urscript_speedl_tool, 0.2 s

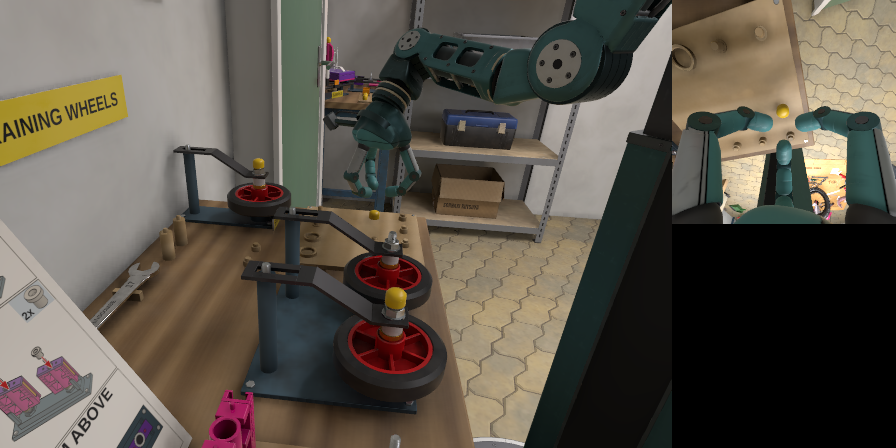R 84 284 718, 0 100 0, 76 0 65, 30, tips 0 -23 137, 20 11 137, -20 12 136. Base. Camera 329, 2 43 90, 100 -4 0

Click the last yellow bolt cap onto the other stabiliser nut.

speedl(in_tool([-0.002, 0.001, 0.062, 0.00, 0.00, 0.00]), a=5)
rq_move(204)
set_thumb([0.000, 0.000, 0.000])
set_index([0.000, 0.000, 0.000])
set_middle([0.000, 0.000, 0.000])
set_base([0.000, 0.000, 0.00])
